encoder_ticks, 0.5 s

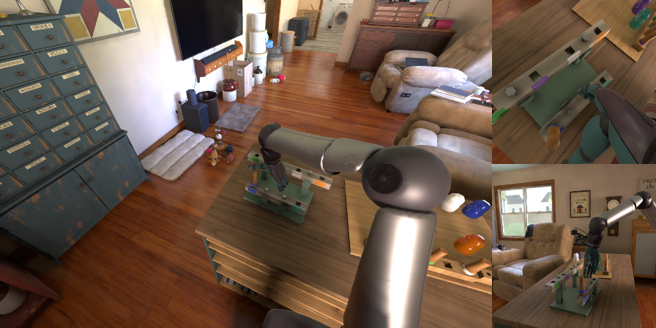R joints -15 40 35 78 -34 66 137, 531 335 165, 4 54 -84, 22 -83 -52, 96, tips 15 -26 115, 21 121 115, 4 121 116, -12 122 112, -28 115 94. Torso joints 625. Base. Camera 18 189 735, 66 30 -69, 41 -91 0
1881,2508,2445,2940,1656,2796,3605,96,15,-26,115,21,121,115,4,121,116,-12,122,112,-28,115,94,625,0,0,2048

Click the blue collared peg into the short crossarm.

1930,2544,2465,2919,1753,2816,3676,96,15,-27,114,21,120,114,4,121,115,-12,122,112,-28,118,91,624,0,0,2048
